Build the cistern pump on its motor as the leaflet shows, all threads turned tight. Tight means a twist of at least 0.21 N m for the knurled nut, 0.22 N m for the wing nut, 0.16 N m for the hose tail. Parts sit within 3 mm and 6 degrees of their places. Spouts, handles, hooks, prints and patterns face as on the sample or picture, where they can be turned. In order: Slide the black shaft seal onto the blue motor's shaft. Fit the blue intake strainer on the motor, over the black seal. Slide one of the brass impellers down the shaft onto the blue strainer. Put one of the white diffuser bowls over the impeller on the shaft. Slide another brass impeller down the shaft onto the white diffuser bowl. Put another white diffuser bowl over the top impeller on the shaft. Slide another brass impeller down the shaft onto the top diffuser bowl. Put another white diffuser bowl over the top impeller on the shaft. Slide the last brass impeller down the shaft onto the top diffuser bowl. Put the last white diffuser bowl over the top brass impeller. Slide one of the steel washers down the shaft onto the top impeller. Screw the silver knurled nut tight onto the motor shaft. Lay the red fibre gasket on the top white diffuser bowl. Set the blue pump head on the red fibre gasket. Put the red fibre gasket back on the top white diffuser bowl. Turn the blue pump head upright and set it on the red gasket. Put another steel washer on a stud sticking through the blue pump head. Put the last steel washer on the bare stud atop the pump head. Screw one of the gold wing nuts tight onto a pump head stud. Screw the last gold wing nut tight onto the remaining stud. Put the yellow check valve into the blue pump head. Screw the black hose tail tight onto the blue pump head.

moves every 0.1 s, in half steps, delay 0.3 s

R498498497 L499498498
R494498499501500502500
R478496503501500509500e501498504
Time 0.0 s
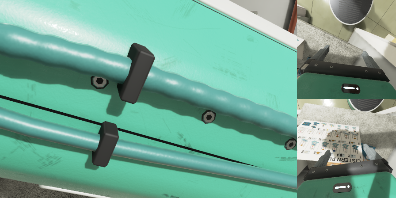C528 R493578358500600500400500509110e545531282 L398607344500600500400500508110e319587307

R451492506503502522500e503492508
R424486509505504537500e504486509 L496500498
R402474511504508550500e507482510
R387458514502514561500e508476512
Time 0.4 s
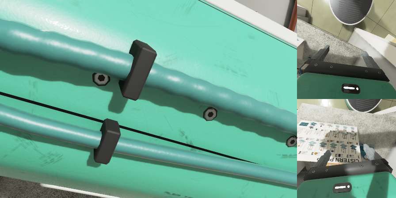C528 R490578359496600500400496509110e545531282 L398607344500600500400500508110e319587307

R382440517499520568500e509472511
R389426520497526569500e508472509
R401416524494530568500e509472506
R422416527492532560500e508474505
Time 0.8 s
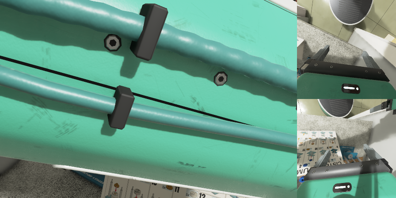C528 R469572361459591504410459516110e547527284 L398607344500600500400500508110e319587307

R445426529491530551500e507478503
R464440526492524539500e506484501
R482462516495516525500e503490501
R490480507498508511500
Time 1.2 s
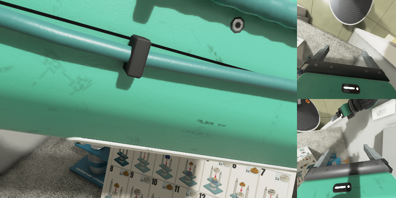C528 R450555367425564512443426535110e548521286 L398607344500600500400500508110e319587307

hold
hold
hold
hold
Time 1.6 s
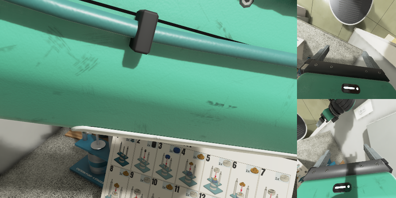C528 R447549370417553518458420543110e549518286 L398607344500600500400500508110e319587307

hold
R497498495
hold
R495498496
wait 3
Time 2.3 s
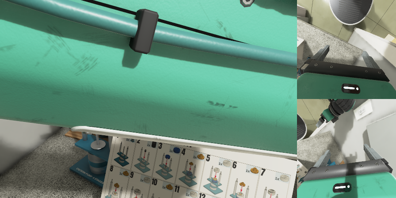C528 R447549370417553518458420543110e549518286 L398607344500600500400500508110e319587307

R497496499499502503500
R495490503499504506500
R491480508498508511500
R488468515495514518500e502490503
R488458522490520525500e504486502
